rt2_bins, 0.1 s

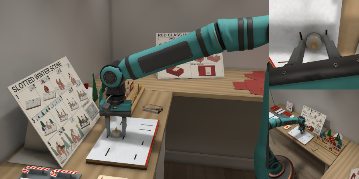R 593 75 36, 0 0 -100, 93 37 0, 46. Base. Camera 104 933 548, 41 -85 -33, -90 -43 0

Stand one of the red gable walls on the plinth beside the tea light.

0 131 125 137 128 128 128 148 128 128 128
